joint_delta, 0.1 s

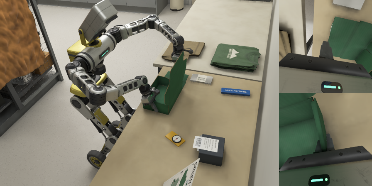R joints 93 32 -106 106 -116 69 -100, 496 -101 822, 41 1 -91, 2 -100 0, 9. L joints 97 57 -104 91 -86 82 -145, 475 317 843, 0 -1 -100, 1 -100 1, 0. Torso joints 323. Base. Camera 1006 -1095 1889, -41 65 -64, 89 45 -10

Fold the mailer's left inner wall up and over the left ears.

R484497489492476488510497 L465501531497479500501500 T508 B500500500
